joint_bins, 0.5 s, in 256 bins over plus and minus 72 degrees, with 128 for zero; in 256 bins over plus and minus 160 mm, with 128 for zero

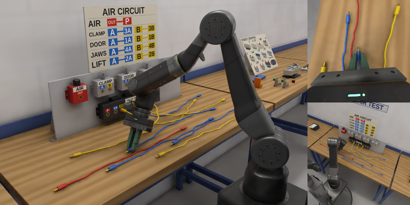R joints -29 33 87 35 57 -94, 461 289 19, -13 48 -87, 97 26 0, 12. Torso joints 353. Base. Camera -362 846 555, 73 -59 -34, -64 -77 -1

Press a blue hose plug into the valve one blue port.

131 120 126 123 125 155 0 128 128 128 128
